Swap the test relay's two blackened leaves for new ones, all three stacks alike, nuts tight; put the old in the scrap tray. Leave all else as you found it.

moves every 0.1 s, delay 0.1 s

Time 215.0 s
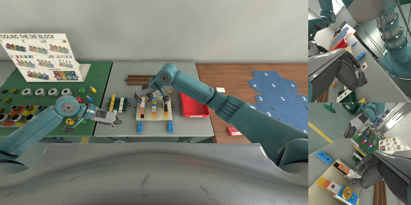C562 R485627322501600500400501504032t515523624i524570625m506571625e570587290 L445637289501600501400501500006t518468606i518438608m506456565e380582235 E500562

R497524504 L500533499
R499520501t500502500i500497500m500497500 L500522500
R500514500t500505500i500495500m500495500 L501513501
R500509500i500495500m500495500 L501508501t499499499i501503498
Rt500504500i500495500m500495500 L500504500t499500500i500501500
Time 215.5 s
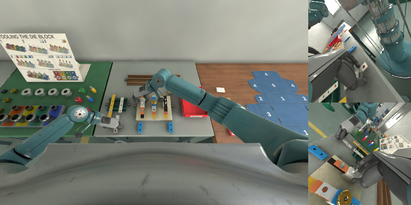C562 R481638325500600500400500505028t515525624i524568625m506568625e565589288 L444653289501600500400501500007t518469606i518438608m506455565e384587233 E500562

Rt500504500i500495500m500495500 L500502500t500501500i500499500
Rt500499500i500495500m500499500 Lt500502500
Rt500501500i500499500m500499500 L500500500t500503500i499497500
Rt500506499i500498499m500497499 Lt500503500
Rt501508498i499498499m500496498 Lt500503500i500497500
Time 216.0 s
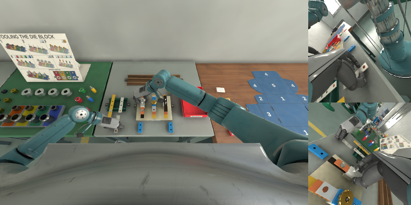C562 R481638325500600500400500505022t515527625i524563626m506564626e565590288 L444654289500600500400500500009t518471606i518437608m506455565e385588233 E500562

Rt501508498i499496499m500495498 Li500498500
hold
hold
R500492500
R500484500
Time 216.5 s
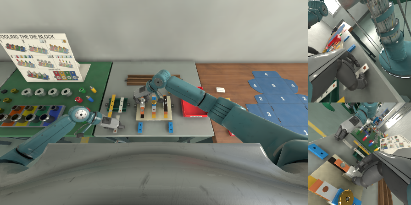C562 R481639325500600500400500505020t515528624i524563626m507564625e565590288 L444654289500600500400500500014t518474606i518434608m506455565e385588233 E500562

R501476500
R501472498 L500498500
R503476492 L500491500t500499500i500499500m500501504e499499498
R506485482 L500481500i499500500m500500506
R512493465 L500468500i499500500m500500506
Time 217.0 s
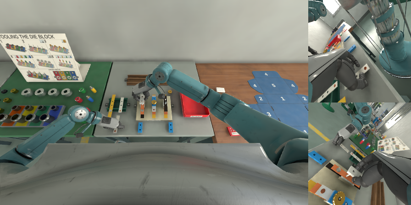C562 R482627324500600501400500505020t516528624i524563626m507563625e568587290 L444652289500600500400500500014t518473606i518434608m506455565e384588233 E500562

R518498451 L502459502t499499500i500501500m500500505
R520502443 L512458508501500500500i500500499m500501504
R520506443 L523464516i500500499m500500502
R516518454 L536478527502500499500i500499500m500500502
R511531467 L547491535503500498500i500500501m500500501
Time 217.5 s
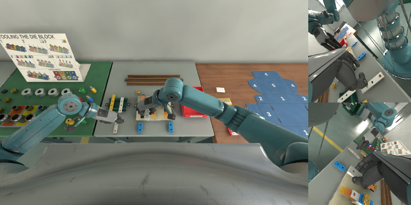C562 R491626299500600501400500505020t516528624i524563626m507563625e582593279 L449633292500600501400500500012t517472606i517434607m506456573e382585239 E500562

R506540482 L552497538503500498500
R502543494 L552499537504500498500
R501536499 L546500534504500499500
R500525500 L538504528503499499500
R500515500 L524515517e525509510
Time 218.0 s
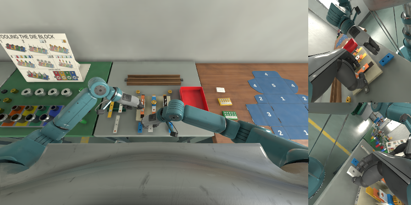C562 R494645289500600500400500505020t516528624i524563626m507563625e586598268 L475630312503600507400503500012t517472606i517433608m506456574e403597260 E500562

R500508501t499505499i500497499m500497499 L511525507501500499500e515509497
R499504500t500502500i500499500m500499500 L503527502
R499502500t500499500i500501500m500501500 L500523501501500500500
Ri500502500m500501500 L500515500
Rt500498500i500503500m500502500 L500509500t500498500i500503499
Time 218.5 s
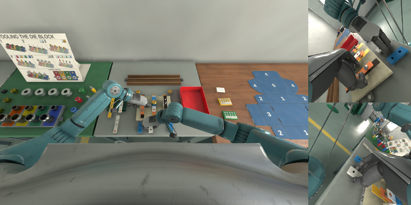C562 R494650289500600500400500505022t515527625i524563626m507564626e586599267 L482641317503600509400503500012t517472606i517433608m506456574e411601261 E500562

Rt500497500i500503500m500503500 Lt501495500i501506499
Rt500494500i500507500m500507500 Li501505500
Rt500494500i500508500 Lt500497500i500505500
Rt500494500i500507500 Lt500502500i500501500
Ri500505500m500502500 Lt500500499i500502498m500500498
